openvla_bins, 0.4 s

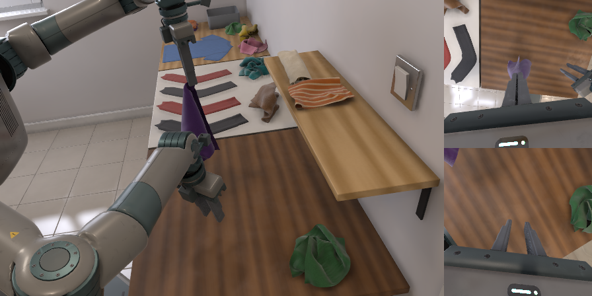R -23 168 927, 26 64 72, 82 25 -51, 32. L -84 -188 997, 19 79 58, 35 50 -79, 2. Base. Camera 1528, -11 -82 -56

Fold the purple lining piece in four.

128 128 128 129 128 127 64 128 128 128 128 129 129 10 128 128 128
